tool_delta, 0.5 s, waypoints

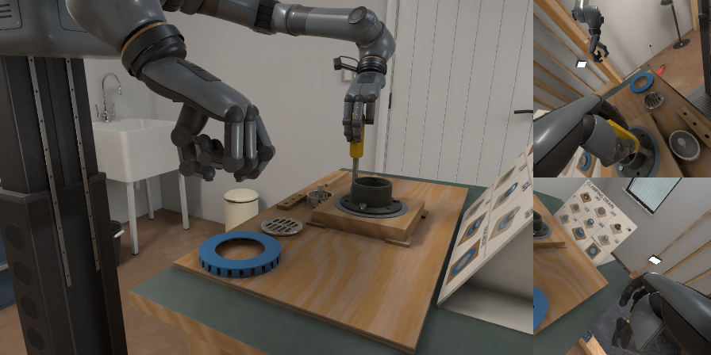R -48 115 389, 0 100 0, 96 -1 -27, 9, tips 17 29 107, 25 64 109, 6 44 75, -13 40 67. L 195 127 805, 1 100 -1, 41 0 91, 18, tips 23 -31 123, 25 -65 124, 6 -67 124, -14 -43 56. Base. Camera 319, 0 27 96, 100 0 0

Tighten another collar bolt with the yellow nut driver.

R500500500500500500501t500500500i500500500m500500500r500500500 L499502501500500545482t497472488i498513495m500516493r500500500 B500500500
